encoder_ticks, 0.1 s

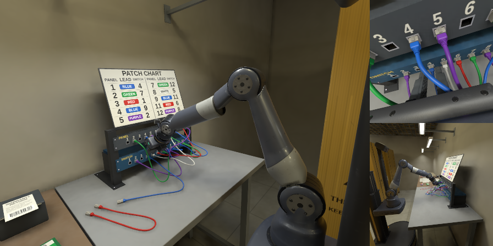R joints -11 32 80 -19 25 26, 676 84 965, 70 -1 -72, -2 -100 0, 19. Torso joints 404. Base. Camera -25 585 1298, 66 -71 -22, -74 -68 -3
1927,2415,2961,1826,2335,2345,19,404,0,0,2048

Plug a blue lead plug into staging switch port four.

1920,2353,2975,1850,2386,2322,19,404,0,0,2048
